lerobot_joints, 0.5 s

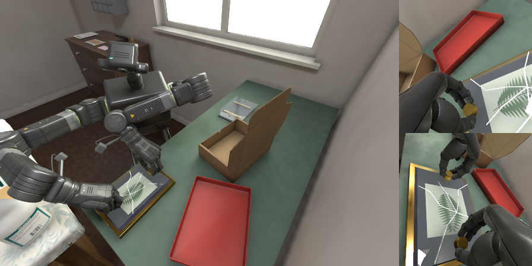R joints 123 49 -92 84 125 -75 -47, 570 -199 34, 1 -1 -100, 15 99 -1, 17, tips 15 29 124, 23 60 125, 6 61 125, -10 41 57, -22 41 51. L joints 138 -1 -99 94 93 -105 131, 485 -44 33, 0 -1 -100, -74 -67 0, 17, tips 15 -28 124, 25 -60 125, 6 -60 124, -10 -42 56, -22 -42 51. Torso joints 108. Base. Camera 936 -30 605, -68 28 -68, 39 92 -1
{"right_j1.pos": 123.4, "right_j2.pos": 49.1, "right_j3.pos": -92.3, "right_j4.pos": 84.1, "right_j5.pos": 125.4, "right_j6.pos": -75.1, "right_j7.pos": -47.0, "right_grip.pos": 18, "right_thumb_x.pos": 15.0, "right_thumb_y.pos": 28.5, "right_thumb_z.pos": 123.8, "right_index_x.pos": 23.4, "right_index_y.pos": 60.4, "right_index_z.pos": 125.0, "right_middle_x.pos": 5.7, "right_middle_y.pos": 60.9, "right_middle_z.pos": 125.0, "right_ring_x.pos": -9.8, "right_ring_y.pos": 41.4, "right_ring_z.pos": 56.7, "right_little_x.pos": -21.7, "right_little_y.pos": 41.0, "right_little_z.pos": 51.4, "left_j1.pos": 137.6, "left_j2.pos": -0.6, "left_j3.pos": -98.6, "left_j4.pos": 94.0, "left_j5.pos": 92.7, "left_j6.pos": -104.6, "left_j7.pos": 130.6, "left_grip.pos": 17, "left_thumb_x.pos": 14.8, "left_thumb_y.pos": -28.3, "left_thumb_z.pos": 123.9, "left_index_x.pos": 24.6, "left_index_y.pos": -60.2, "left_index_z.pos": 125.0, "left_middle_x.pos": 6.0, "left_middle_y.pos": -59.7, "left_middle_z.pos": 124.3, "left_ring_x.pos": -10.2, "left_ring_y.pos": -41.6, "left_ring_z.pos": 56.5, "left_little_x.pos": -21.8, "left_little_y.pos": -41.6, "left_little_z.pos": 50.9, "t1.pos": 108.0, "forward.pos": 0.0, "left.pos": 0.0, "turn_left.pos": 0.0}

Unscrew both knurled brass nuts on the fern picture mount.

{"right_j1.pos": 120.7, "right_j2.pos": 44.0, "right_j3.pos": -89.3, "right_j4.pos": 75.2, "right_j5.pos": 130.2, "right_j6.pos": -86.1, "right_j7.pos": -63.7, "right_grip.pos": 3, "right_thumb_x.pos": 14.8, "right_thumb_y.pos": 43.1, "right_thumb_z.pos": 119.8, "right_index_x.pos": 21.9, "right_index_y.pos": 51.4, "right_index_z.pos": 121.9, "right_middle_x.pos": 5.6, "right_middle_y.pos": 54.4, "right_middle_z.pos": 122.4, "right_ring_x.pos": -10.8, "right_ring_y.pos": 42.4, "right_ring_z.pos": 55.7, "right_little_x.pos": -21.7, "right_little_y.pos": 42.0, "right_little_z.pos": 50.5, "left_j1.pos": 136.5, "left_j2.pos": -4.9, "left_j3.pos": -99.0, "left_j4.pos": 85.8, "left_j5.pos": 98.3, "left_j6.pos": -111.9, "left_j7.pos": 141.6, "left_grip.pos": 2, "left_thumb_x.pos": 16.4, "left_thumb_y.pos": -39.3, "left_thumb_z.pos": 121.8, "left_index_x.pos": 22.5, "left_index_y.pos": -54.5, "left_index_z.pos": 123.5, "left_middle_x.pos": 6.0, "left_middle_y.pos": -55.6, "left_middle_z.pos": 123.3, "left_ring_x.pos": -10.0, "left_ring_y.pos": -43.5, "left_ring_z.pos": 55.5, "left_little_x.pos": -21.4, "left_little_y.pos": -41.7, "left_little_z.pos": 50.6, "t1.pos": 107.5, "forward.pos": -0.1, "left.pos": -0.1, "turn_left.pos": 0.0}
